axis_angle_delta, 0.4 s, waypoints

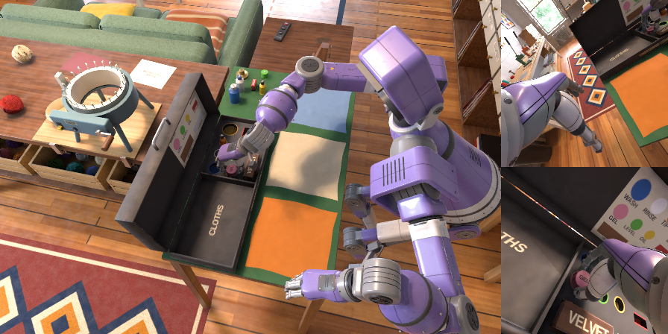R 633 76 41, 0 0 -100, 100 -5 0, 32, tips 16 21 124, 24 67 125, 6 68 125, -11 43 56. L 325 482 208, 0 0 -100, -100 0 0, 96, tips 15 12 123, 21 -106 124, 4 -106 125, -13 -107 122. Base. Camera 401 717 1096, 13 -53 -84, -98 -18 -4

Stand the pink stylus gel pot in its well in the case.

right position: 0.0 0.0 0.0; gripper: 3.8; thumb: 0.0 -0.3 0.0; index: 0.0 0.4 0.0; middle: 0.0 0.4 0.0; ring: 0.0 0.0 0.0
left position: 0.0 0.0 0.0
base: 0.0 0.0 0.0
